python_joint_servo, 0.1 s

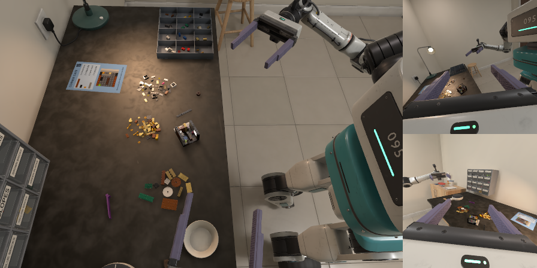R joints -38 35 60 119 -49 71 -59, 345 -371 1007, 70 71 -10, 70 -71 -9, 116. L joints 48 39 -32 82 136 -84 104, 466 90 1045, -22 -97 -7, -97 23 -11, 128. Torso joints 303. Camera 532 187 1543, -5 -47 -88, -100 3 4
right.servo_j([-0.662, 0.611, 1.041, 2.073, -0.860, 1.241, -1.027])
right.gripper.move(0.116)
left.servo_j([0.846, 0.672, -0.565, 1.431, 2.379, -1.467, 1.808])
left.gripper.move(0.128)
torso.move(0.303)

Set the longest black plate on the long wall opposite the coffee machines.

right.servo_j([-0.739, 0.598, 0.994, 2.197, -1.032, 1.016, -0.851])
right.gripper.move(0.078)
left.servo_j([0.846, 0.672, -0.565, 1.430, 2.379, -1.467, 1.808])
